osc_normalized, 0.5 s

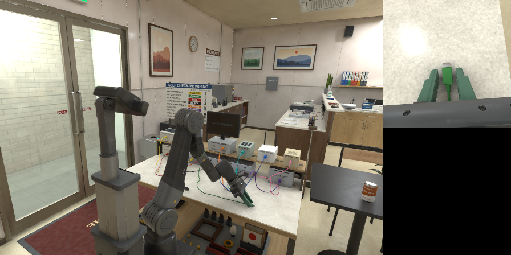R 439 -286 16, 8 -64 -76, -99 -13 0, 27. Base. Camera -555 -516 656, 83 50 -24, 51 -86 2

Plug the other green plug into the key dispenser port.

[-0.002, -0.003, -0.002, 0.013, 0.000, -0.001, 1.00, 0.000, 0.000, 0.000]
